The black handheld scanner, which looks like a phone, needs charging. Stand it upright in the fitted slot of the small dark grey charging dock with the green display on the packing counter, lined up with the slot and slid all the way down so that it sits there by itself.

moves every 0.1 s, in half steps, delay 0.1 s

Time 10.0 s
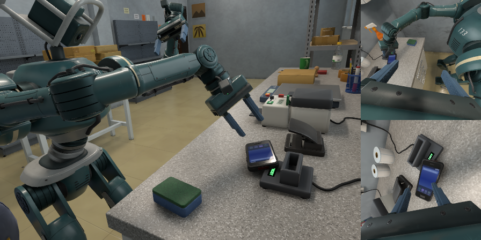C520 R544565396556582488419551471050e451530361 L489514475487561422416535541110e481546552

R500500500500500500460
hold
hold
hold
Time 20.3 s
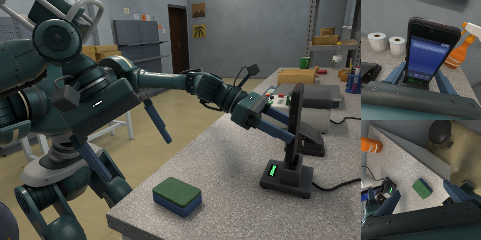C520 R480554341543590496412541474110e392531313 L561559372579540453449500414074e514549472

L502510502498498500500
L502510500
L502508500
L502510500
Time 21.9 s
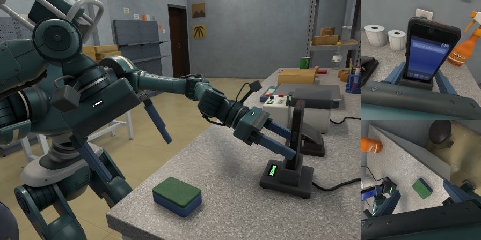C520 R480554341543590496412541474110e392531313 L563569372579540454450499413074e513554472

L500510500
L500510500
L500512500
L500516500
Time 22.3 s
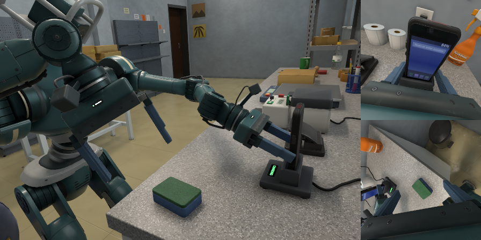C520 R480554341543590496413541474110e392531313 L563570372580539454450499413074e513555472

L500520500
L502502498500500500500
L502502498502500502500
hold
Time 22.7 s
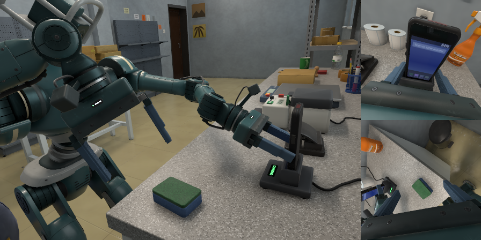C520 R480554341543590496413541474110e392531313 L563570372580539453450498413074e513556472

hold
hold
hold
L500500500
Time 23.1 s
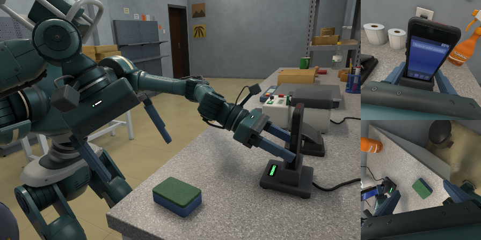C520 R480554341543590496412541474110e392531313 L563570372579539454450498413074e513555472

hold
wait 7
L500500500500500500525
hold
hold
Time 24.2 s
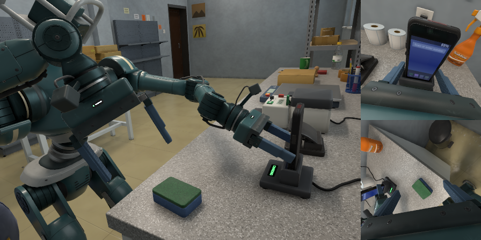C520 R480554341543590496412541474110e392531313 L563570372579539454450498413088e513555472

hold
hold
hold
L496498502
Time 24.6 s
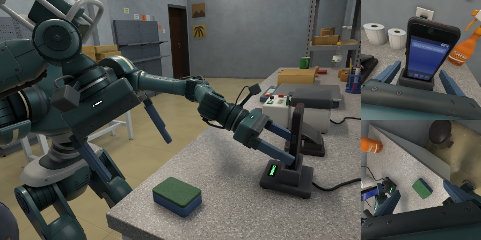C520 R480554341543590496412541474110e392531313 L563570372579539454450498413099e513555472

L484494511
L469488519502500500505
L455482528
L445474532500500500504
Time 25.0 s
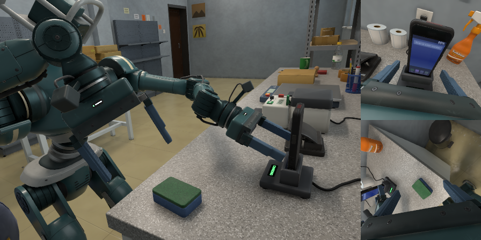C520 R480554341543590496412541474110e392531313 L558568375579539454450499413104e514555474

L436466539
L438464539
L451470530
L469480519e502486508
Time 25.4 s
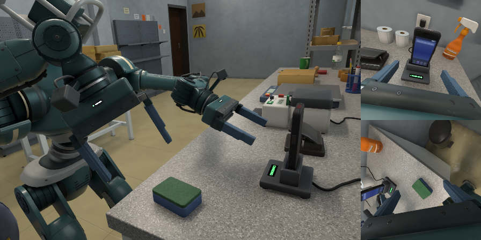C520 R480554341543590496413541474110e392531313 L544561383579539453450499414107e515554480

L486490509e502488504
hold
L500500500
hold
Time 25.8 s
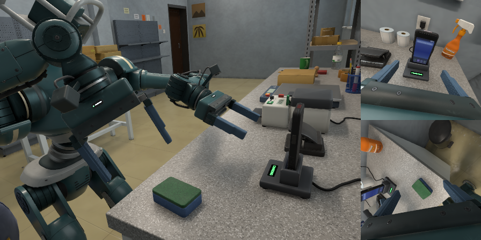C520 R480554341543590496412541474110e392531313 L541559385579539454450499413107e515552482

hold
hold
hold
hold
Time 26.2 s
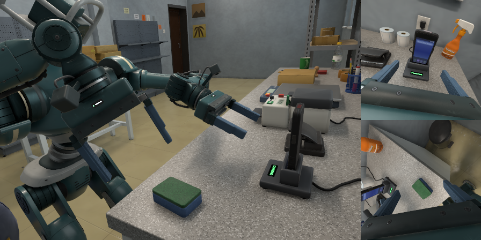C520 R480554341543590496412541474110e392531313 L541559385579539454450499413107e515552482

hold
hold
hold
hold
